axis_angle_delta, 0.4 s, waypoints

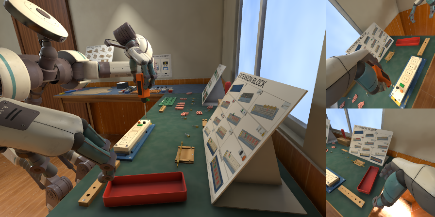R 734 -439 152, -15 40 -91, 94 33 -1, 79, tips 22 8 153, 30 108 155, 6 108 154. L 641 48 228, -1 2 -100, -92 39 2, 36, tips 22 -29 153, 30 -85 154, 6 -86 154. Base. Camera 975 -629 329, -32 90 -28, 95 32 -6

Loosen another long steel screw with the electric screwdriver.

right position: 0.0 -0.1 0.0; gripper: 7.9; thumb: 0.0 0.0 0.0; index: 0.0 0.0 0.0
left position: -0.3 3.4 -0.4; rotation: 0.70 0.71 0.08 0.5; gripper: 2.1; thumb: 0.3 -3.1 -0.9; index: -0.1 1.9 -0.5; middle: 0.1 1.1 -0.4
base: 0.0 0.0 0.0
